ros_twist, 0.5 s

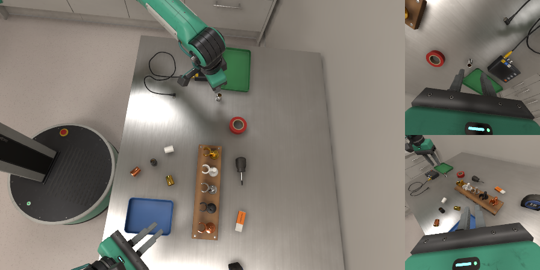R 678 -115 167, 45 73 -52, 85 -52 1, 12. L 712 360 120, 15 15 -98, -67 74 1, 40. Camera 746 -71 820, -3 33 -94, 96 26 6

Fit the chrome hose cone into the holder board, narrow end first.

right_twist: {linear: {x: -0.026, y: -0.043, z: 0.017}, angular: {x: 0.00, y: 0.00, z: 0.00}}
right_gripper: {position: 0.012}
left_twist: {linear: {x: 0.025, y: 0.003, z: -0.067}, angular: {x: 0.07, y: -0.06, z: 0.26}}
left_gripper: {position: 0.040}
